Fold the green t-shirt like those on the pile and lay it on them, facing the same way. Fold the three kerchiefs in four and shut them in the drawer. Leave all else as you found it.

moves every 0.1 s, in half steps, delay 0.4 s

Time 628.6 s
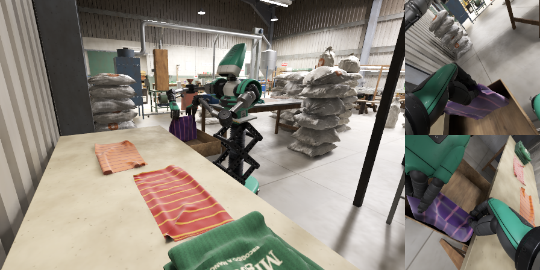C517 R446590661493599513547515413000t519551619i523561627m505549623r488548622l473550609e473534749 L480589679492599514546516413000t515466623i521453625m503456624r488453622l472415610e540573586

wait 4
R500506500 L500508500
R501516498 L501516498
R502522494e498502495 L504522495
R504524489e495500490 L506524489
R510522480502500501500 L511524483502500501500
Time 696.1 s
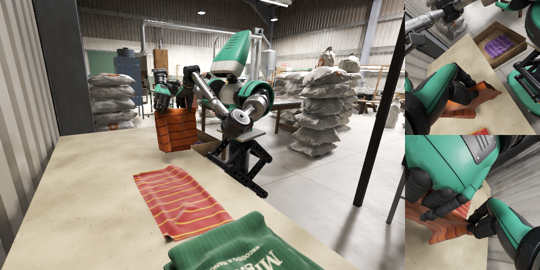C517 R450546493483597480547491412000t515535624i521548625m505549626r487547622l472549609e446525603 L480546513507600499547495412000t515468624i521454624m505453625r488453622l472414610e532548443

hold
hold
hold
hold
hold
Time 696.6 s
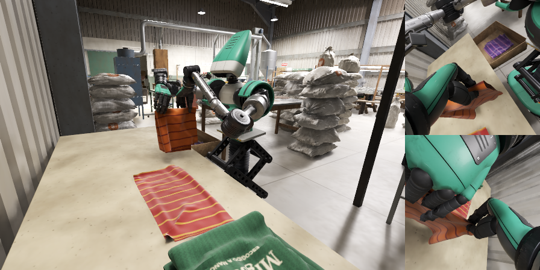C517 R450545493483597480547491412000t515535624i521548625m505549626r487547622l472549609e447525603 L481546513507600499547495412000t515468624i521454624m505453625r488453622l472414610e532548443

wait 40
R500508494498500499500 L502508494498500499500
R501518487 L502518488
R501528487496498499500 L501526487496500499500
R498532489495498496500 L498530489494498498500
R494534498493500495500 L496534499493498495500
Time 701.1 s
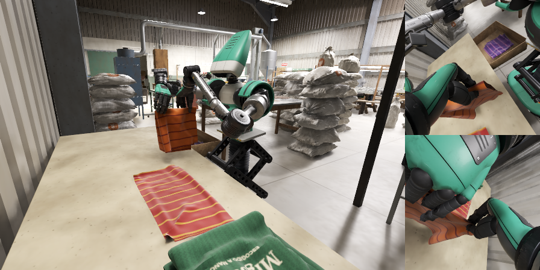C517 R450546493483596480547490412000t515535624i521548625m505549626r487547622l472549609e447525603 L481546513507600498547495412000t515468624i521454624m505453625r488453622l472414610e532548443

R493536508493500497500 L495536509493500495500
R489532524493500497500 L489532524494500498500
R483526534494500498500 L483526534494500498500
R479518537 L481518538
R479514539 L481510538498500499500
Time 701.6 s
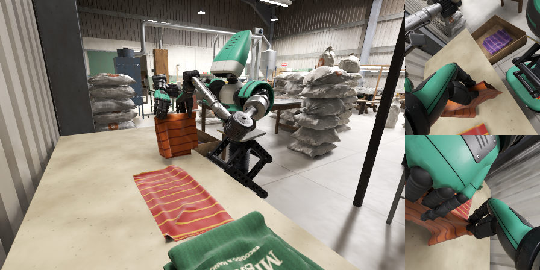C517 R450554491486596476547485413000t515535624i521548625m505549626r487547622l472549609e446531604 L480554510510599494547490412000t515468624i521454624m505453625r488453622l472414610e534551443

R479508539498498499500 L479508539
R478506541 L478506541
R478506541 L479506543500500500500
R478508541501500498500 L479508543498500499500
R479510539 L478510541
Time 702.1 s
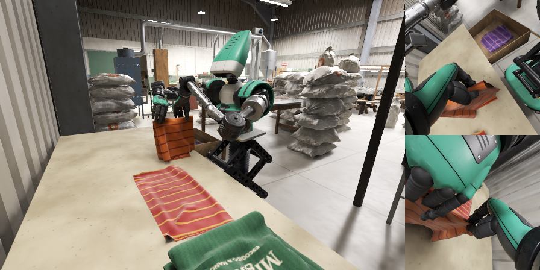C517 R445560500487595472547481414000t515535624i521548625m505549626r487547622l472549609e448535615 L475560519511599490547486413000t515468624i521454624m505453625r488453622l472414610e526551449

R479512539 L481512540
R479516539500500500500 L481512538
R481516538 L481514538
R481516538 L479516537
R480518535 L480518535
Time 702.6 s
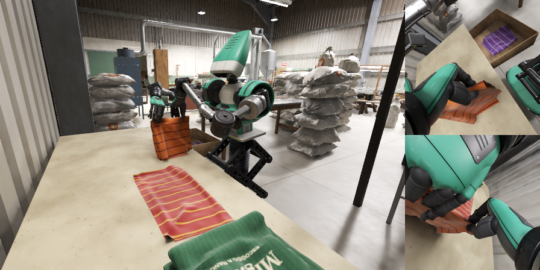C517 R439562511488595472547480414000t515535624i521548625m505549626r487547622l472549609e451537625 L469563530512599489547485413000t515468624i521454624m505453625r488453622l472414610e518551456

R480522535 L480520535
R483524534 L483522534
R483524532 L483524532
R483526532 L485526533
R482528532 L484528530
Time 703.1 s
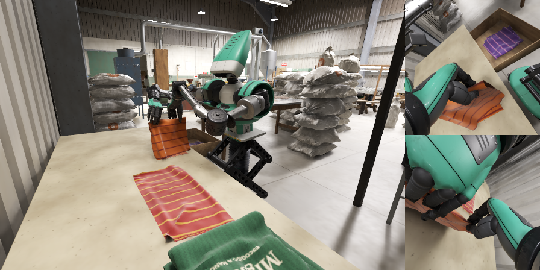C517 R434567521488595471547480414000t515535624i521548625m505549626r487547622l472549609e454539632 L464567541512599489547485413000t515468624i521454624m505453625r488453622l472414610e512552464

R482530530 L484530530
R485530528 L484532530
R484530530 L484530530
R484530530 L484530530
R485530528 L485530528
